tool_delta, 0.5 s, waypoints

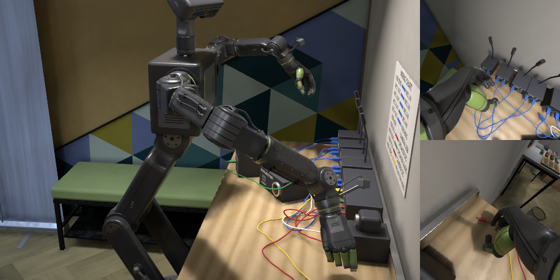R 354 728 1050, 29 95 10, 0 10 -99, 13, tips 17 28 106, 17 67 108, 6 44 74, -10 40 66, -21 39 59. L 390 503 1908, 18 83 -52, -75 -23 -62, 31, tips 15 -23 125, 24 -69 126, 6 -70 126, -10 -40 66, -21 -39 60. Base. Camera 794, 0 35 94, 100 0 0

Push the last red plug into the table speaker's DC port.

R494562519490503487499t500500500i499500500m500500500r500500500l499500499 L500500500500500500489t500494500i500504500m500505500l500500500 B500500500
